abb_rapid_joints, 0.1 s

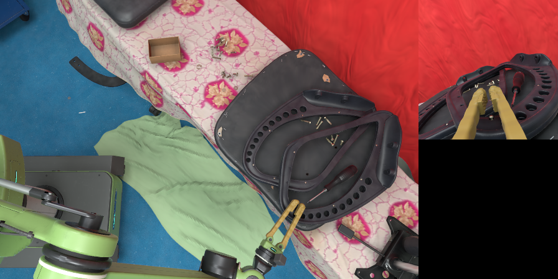R joints 16 77 145 91 71 96, 1006 -23 124, 58 82 1, 81 -57 -12, 4. Torso joints 71. Camera 769 -83 1103, -3 27 -96, 100 0 -3
MoveAbsJ [15.8,76.8,144.9,91.0,70.6,95.8], vmax, fine, tool0;
g_MoveTo 3.8;
Set_torso [71.1];

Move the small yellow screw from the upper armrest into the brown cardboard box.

MoveAbsJ [15.7,77.4,145.1,90.9,70.6,95.8], vmax, fine, tool0;
g_MoveTo 6.9;
